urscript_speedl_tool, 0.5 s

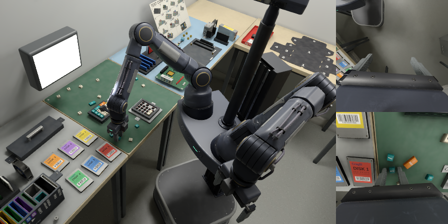R -125 1035 819, 0 100 0, 44 0 90, 30. L 255 696 353, 0 100 0, 42 0 -91, 110. Base. Camera 1054, 8 71 70, 99 -11 0

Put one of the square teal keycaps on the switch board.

speedl(in_tool([-0.001, 0.001, 0.008, 0.00, 0.00, 0.00]), a=5) # right
rq_move(225) # right
speedl(in_tool([0.000, 0.000, 0.000, 0.00, 0.00, 0.00]), a=5) # left
rq_move(0) # left
set_base([0.000, 0.000, 0.000])
